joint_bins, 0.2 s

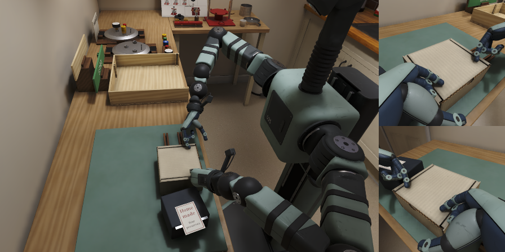R joints 112 63 58 134 25 1 -19, 373 -70 957, -36 66 -66, 93 30 -21, 39, tips 12 4 104, 13 74 106, 5 36 62, -8 34 55. L joints 96 65 78 135 34 2 -19, 372 68 957, -35 -66 -66, -93 29 21, 39, tips 13 -3 104, 12 -74 106, 5 -37 62, -9 -33 56. Torso joints 716. Base. Camera 534 580 1619, -15 -74 -66, -99 16 5

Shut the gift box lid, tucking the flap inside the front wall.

134 128 129 129 134 123 132 124 128 128 128 128 128 128 128 128 128 128 128 128 134 128 130 129 135 123 132 124 128 128 128 128 128 128 128 128 128 128 128 128 128 128 128 128
